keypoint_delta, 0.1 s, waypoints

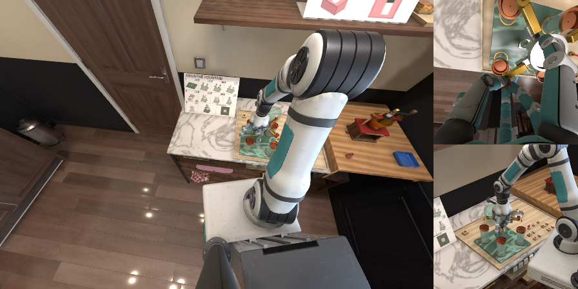R 230 698 505, 3 100 1, 60 -1 -80, 4, tips 0 -9 146, 89 -29 145, 7 9 146, -6 8 146, -89 -29 146. Base. Camera 1792, 0 86 50, 100 0 0

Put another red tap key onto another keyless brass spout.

R501505501501499498495499505t500516490i500500500m493490492r510486489l500500500
